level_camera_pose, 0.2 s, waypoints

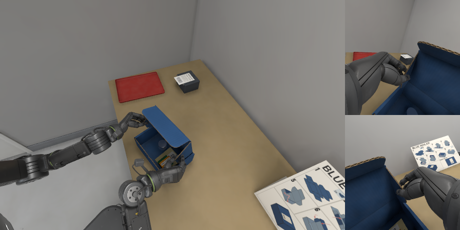R 36 565 209, 30 48 83, 95 -17 -25, 2, tips 14 34 104, 19 51 107, 2 45 106, -10 44 101, -23 40 92. L -104 563 369, 86 47 18, 12 17 -98, 2, tips 17 -31 104, 20 -50 107, 4 -43 106, -10 -40 101, -24 -40 92. Base. Camera 1571, 2 81 58, 100 -2 0
R509641302530548583595483475002t500500500i500500500m500500500r500500500l500500500 L474641342586547518512517402002t500500500i500500500m500500500r500500500l500500500 B500500500

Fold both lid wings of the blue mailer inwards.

R505647300537549579592472474000t496513495i499487496m502491495 L472647339583549525513528405000t497485494i497517494m500504498l500499500
